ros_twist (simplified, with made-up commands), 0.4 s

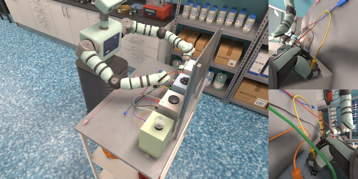R 653 -14 46, 50 12 -86, -22 98 0, 1, tips 18 30 90, 15 49 91, 5 38 53. L 650 171 45, 43 -12 -89, 26 97 0, 1, tips 19 -30 90, 15 -48 91, 6 -37 52. Base. Camera 888 -904 864, -39 62 -68, 84 55 1

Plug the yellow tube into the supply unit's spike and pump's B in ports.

right_twist: {linear: {x: 0.000, y: 0.000, z: 0.000}, angular: {x: 0.00, y: 0.00, z: 0.00}}
right_gripper: {position: 0.005}
right_thumb: {thumb_x: 0.004, thumb_y: -0.036, thumb_z: 0.017}
right_index: {index_x: -0.007, index_y: 0.035, index_z: 0.018}
right_middle: {middle_x: 0.000, middle_y: 0.000, middle_z: 0.000}
left_twist: {linear: {x: -0.001, y: 0.001, z: 0.000}, angular: {x: 0.00, y: 0.00, z: -0.01}}
left_gripper: {position: 0.005}
left_thumb: {thumb_x: 0.003, thumb_y: 0.034, thumb_z: 0.014}
left_index: {index_x: -0.007, index_y: -0.038, index_z: 0.020}
left_middle: {middle_x: 0.000, middle_y: 0.000, middle_z: 0.000}
cmd_vel: {linear: {x: 0.000, y: 0.000}, angular: {z: 0.000}}
